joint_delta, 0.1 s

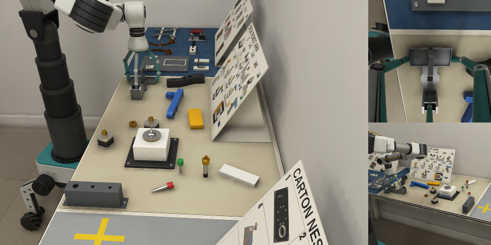R joints 71 19 -111 117 60 -80 127, 376 37 15, 1 -6 -100, 93 -36 3, 135, tips 0 -66 200, 58 36 200, -75 44 198. Torso joints 425. Base. Camera 848 -1228 686, -19 82 -55, 98 21 -1

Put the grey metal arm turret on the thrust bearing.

R505499504504508493501485t500516500i483486501m510494502 B500500500
